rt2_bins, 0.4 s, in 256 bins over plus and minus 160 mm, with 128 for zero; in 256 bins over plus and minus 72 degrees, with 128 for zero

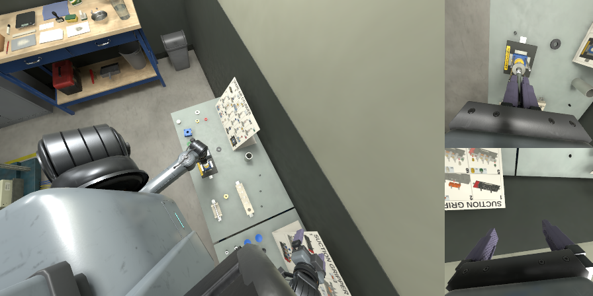R 363 -300 394, 71 0 -71, 0 100 0, 94. L 231 283 196, 0 0 -100, 97 -26 0, 11. Base. Head 53 71. Camera 191 42 1064, 19 26 -95, 80 -60 0

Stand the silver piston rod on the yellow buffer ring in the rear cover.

0 128 128 128 128 128 128 0 128 128 91 128 128 128 255 128 128 128 128 128
